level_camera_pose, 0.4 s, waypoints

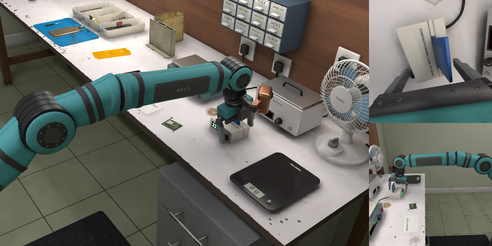R 215 785 1144, 17 98 12, 80 -21 57, 110. Camera 816, 3 56 83, 100 -6 0
R554696536517598512580479557110

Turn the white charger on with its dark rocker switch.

R553692535517598513580479557110
